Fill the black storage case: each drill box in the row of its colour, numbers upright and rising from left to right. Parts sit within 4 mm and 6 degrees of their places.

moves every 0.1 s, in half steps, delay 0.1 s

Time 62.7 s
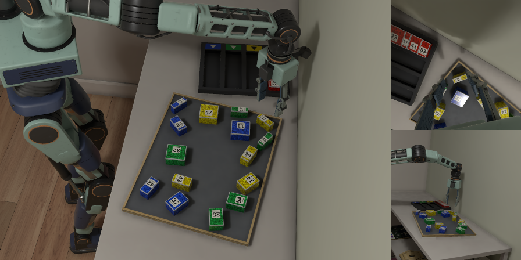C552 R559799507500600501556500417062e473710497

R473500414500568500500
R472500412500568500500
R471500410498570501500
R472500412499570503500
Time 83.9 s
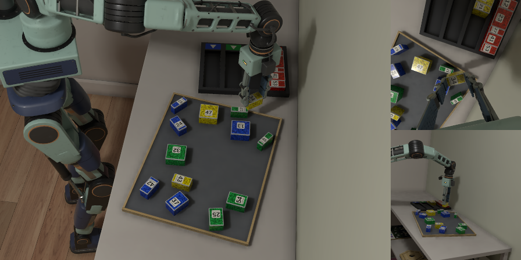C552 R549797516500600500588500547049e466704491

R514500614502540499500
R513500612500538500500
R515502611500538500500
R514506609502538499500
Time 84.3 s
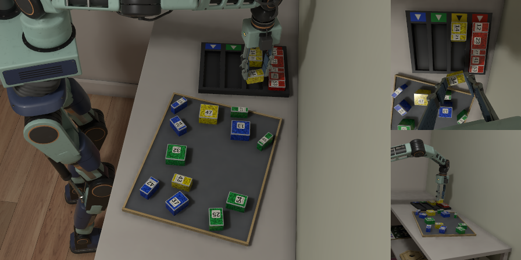C552 R551797541500600500598500520049e474702503

R511512593502532499500e529500560
R509516575500526500500e524506551
R508516548499518498500e517510532
R502518525e510508516
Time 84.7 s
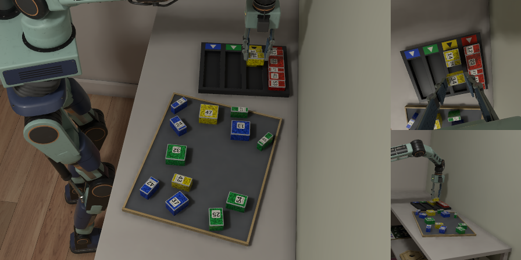C552 R554800560499600500600500497049e481703516

R501514508502502499500
R501508502
hold
hold
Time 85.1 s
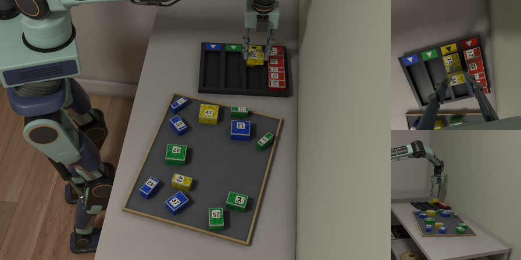C552 R554802562500600500600500495049e482705518

hold
R500508500500502500500
R500516500
R500524500
R500526500
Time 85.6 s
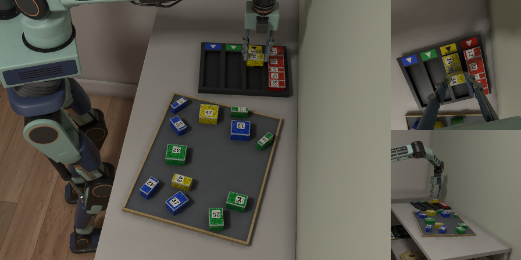C552 R554804562500600500600500494049e483706518

R501528502
R501526502
R501522502
R500516500
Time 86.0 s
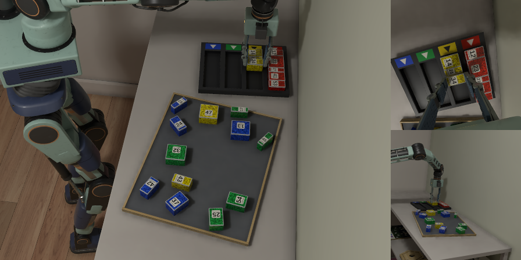C552 R554810562500600500600500494049e484709518

R500508500
hold
hold
R500504500500500500510
R500504500500500500505
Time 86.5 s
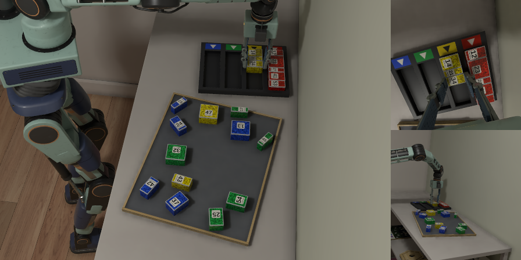C552 R554811562500600500600500494049e484710518

hold
hold
R500490500
R500476500
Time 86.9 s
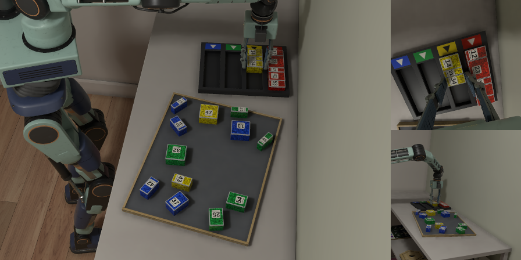C552 R554812562500600500600500494054e484710518

R493460486
R481448462500502500500
R467448435500506500500
R454464416500506500500
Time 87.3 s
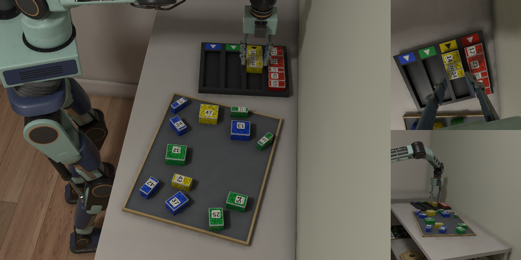C552 R552804558500600500600500493054e481705515

R450480405501506502508
R450492403501506502500
R450500403501508502500e445472445
R448500404501508502500
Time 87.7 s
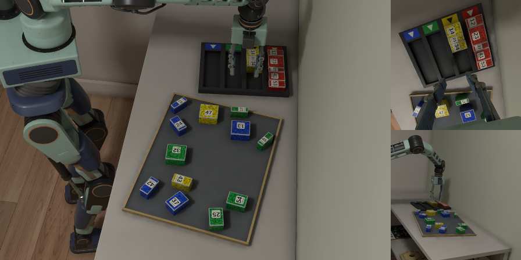C552 R542799539501600500599499489062e469696501

R449500401500506500500
R450500403500506500500
R450500405499508503500
R448500404499508503500
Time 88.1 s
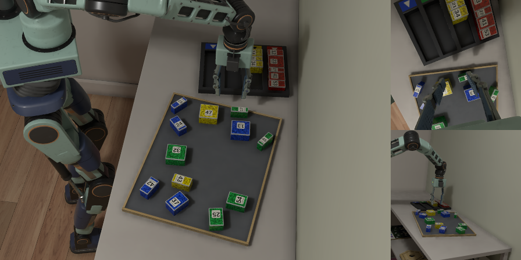C552 R532799518501600501599499484062e456691489

R450500403500506500500
R450500403500506500500
R450500403499506503500
R448500404499506503500e447494476
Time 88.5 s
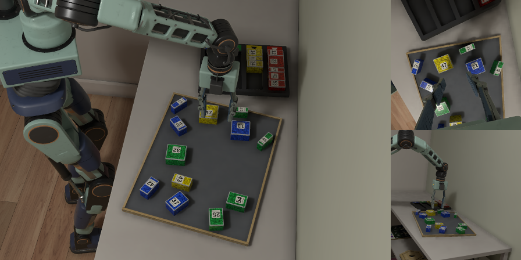C552 R521799496501600501598499478062e443690480

R450500403500508500500e446494478
R450500403500508500500
R450502403498508501500
R450506403498506501500
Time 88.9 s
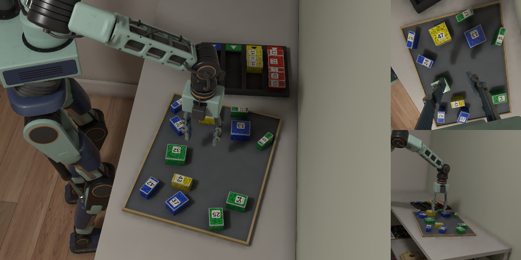C552 R510799475501600501596500473062e431689475

R452510411500506500500
R459512425500506500500
R473516446
R486516471498502501500
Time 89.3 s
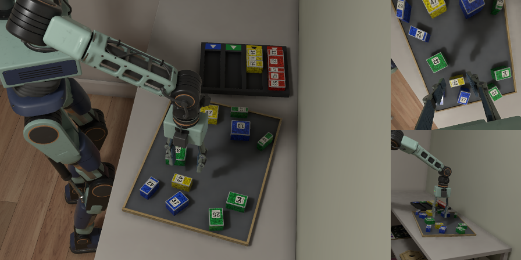C552 R500801456501600501595499469062e422692470

R493514486
R496510495
R500506500
hold
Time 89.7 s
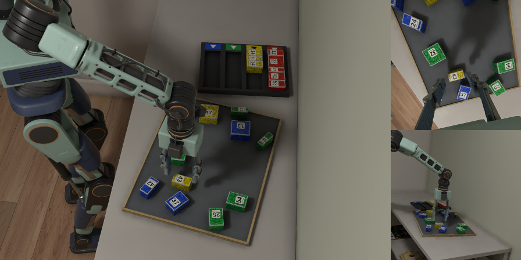C552 R498804452501600500595500468062e421694468

hold
hold
R502512499
R502524499
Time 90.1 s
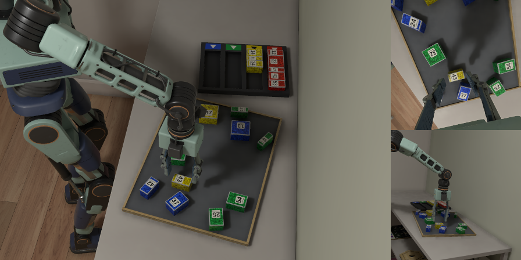C552 R498804452501600500595499468062e421694468

R502530499
R501524502500498500492
R501518502
R500510500500500500500
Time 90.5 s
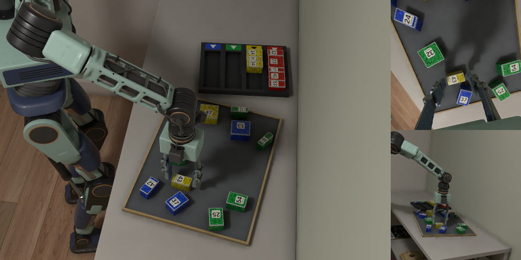C552 R498809452500600500595500468061e422697467

hold
hold
R500500500500500500489
hold
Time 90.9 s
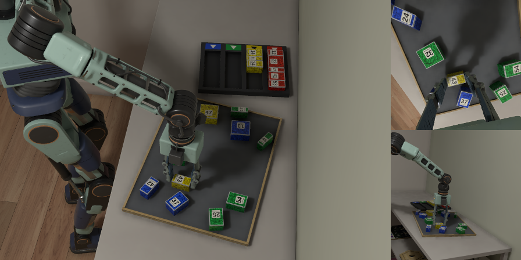C552 R498811452500600500595500468054e422698467

hold
hold
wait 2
R500484500
R503466501
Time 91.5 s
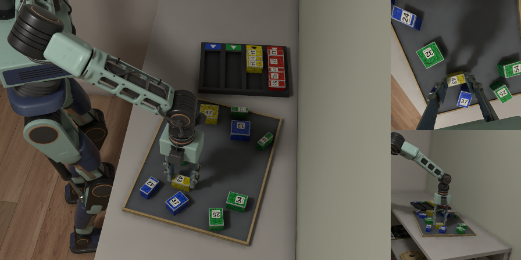C552 R498811452500600500595500468049e422698467

R510448516
R519440536500498500500
R534450562500494500500e522462526
R545472582501492502500
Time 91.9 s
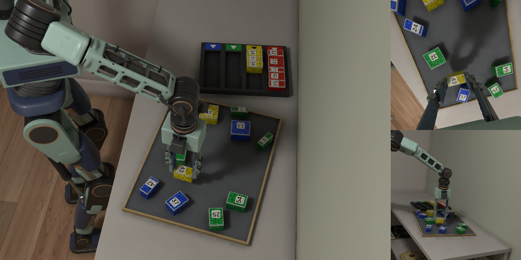C552 R500801456501600500595499469049e422692470

R552488594501494502500
R551496592500494500500
R552498594501492497500
R551500592502492499500
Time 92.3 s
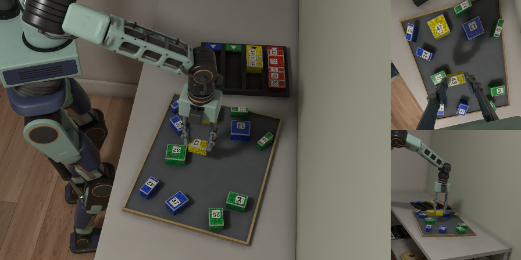C552 R511797475500600500596500474049e431688475

R551500592500494500500
R553500594500494500500
R552500594500492500500
R551500592502492499500
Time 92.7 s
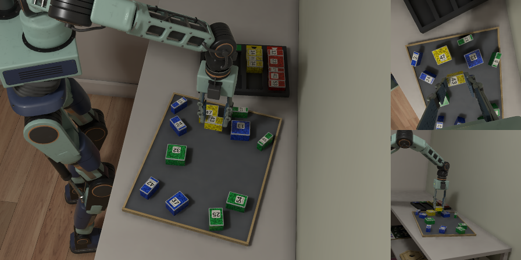C552 R522797495500600500598500479049e443689481

R552500594501492497500e559506541
R552500594501494497500
R552500594500494500500
R553500592500492500500
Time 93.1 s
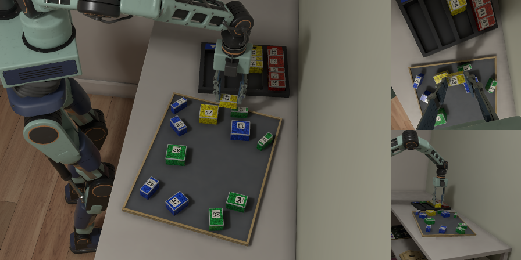C552 R532797516500600500599500484049e456691489

R553500594500492500500
R551500592499494498500
R551504592501494497500
R549508587501492497500
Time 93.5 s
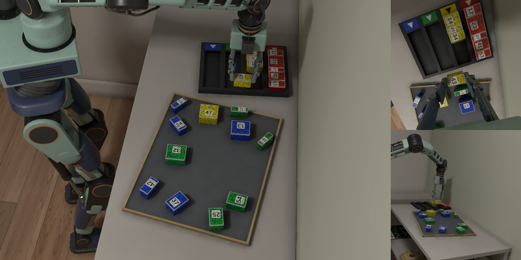C552 R543797536500600500599500489049e469696501

R541514577502494499500
R532516561500496500500
R522518539
R512516517499498498500
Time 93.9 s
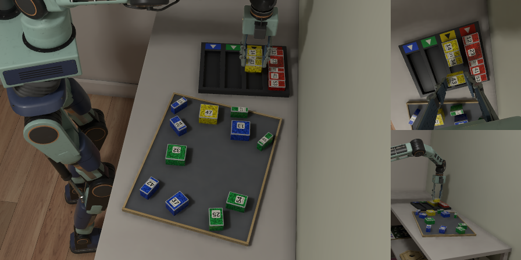C552 R552799553499600500600501494049e479703512

R504512505
hold
R500502500
hold
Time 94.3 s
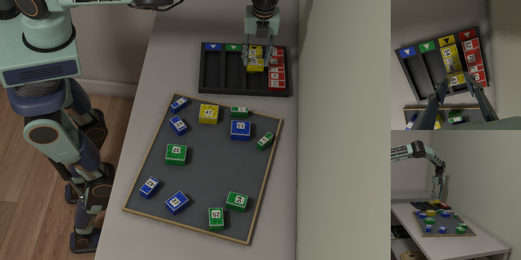C552 R553802555500600500600500495049e481705514

R500502500
hold
hold
hold
R500504500
